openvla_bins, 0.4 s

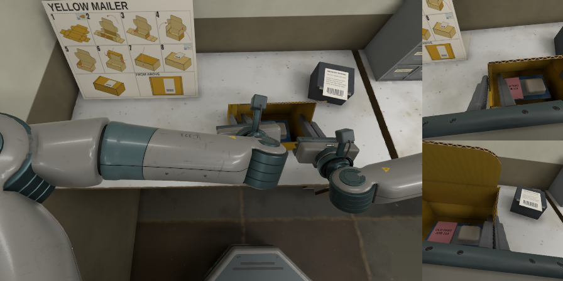R 272 -62 603, 0 -61 79, 100 2 1, 2. L 74 -60 572, -2 -37 93, 100 -9 -1, 22. Base. Camera 636, -1 -38 -92

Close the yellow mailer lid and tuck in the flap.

128 128 128 128 128 128 0 125 131 66 125 129 136 86 128 128 128
